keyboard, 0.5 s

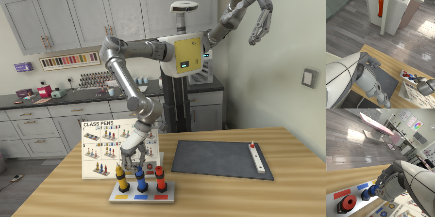R -157 450 495, 1 100 2, -82 2 -57, 9, tips 16 37 133, 26 61 135, 6 63 135, -11 46 60. L 251 8 602, -67 73 13, -52 -59 62, 104, tips 9 10 133, 25 -112 135, 6 -113 135, -11 -113 131. Base. Camera 593, -5 40 91, 99 12 0

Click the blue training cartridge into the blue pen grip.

R> f1 w1 x8 thumb -2 -19 8 index 3 11 4 middle 1 10 5 L> r1 w1
